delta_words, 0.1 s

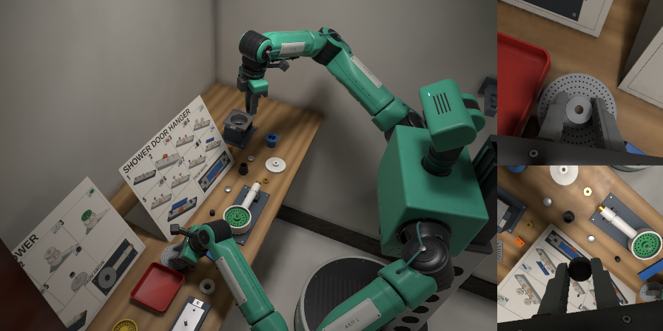R 46 758 969, -1 100 0, 41 1 -91, 25. L -171 1074 633, -61 78 14, 22 -1 98, 28. Camera 1100, 4 72 69, 100 -5 0

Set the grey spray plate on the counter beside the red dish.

R left 1 close 25 L down 1 away 1 tipaway 0 open 16
